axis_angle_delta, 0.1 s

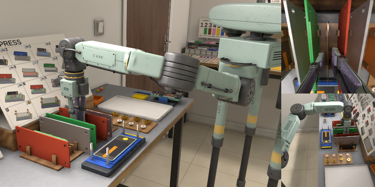R 732 -258 929, 0 0 -100, -87 -49 0, 18. Base. Camera 1034 572 1306, -54 -78 -31, -83 56 3

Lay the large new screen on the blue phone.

position: 0.0 0.0 0.0; rotation: -0.96 0.29 0.00 0.5; gripper: 0.0
base: 0.0 0.0 0.0
